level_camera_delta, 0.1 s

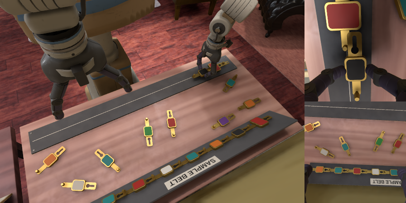R -116 322 194, 0 100 0, 90 0 44, 126, tips 0 -74 146, 0 74 147. L 228 601 511, 0 100 0, 44 0 -90, 27, tips 0 23 145, 0 -21 145. Base. Camera 644, 1 86 51, 100 -1 0

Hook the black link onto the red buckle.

R500500500500500500500 L495502511500500500485t500477491i500532485 B500500500
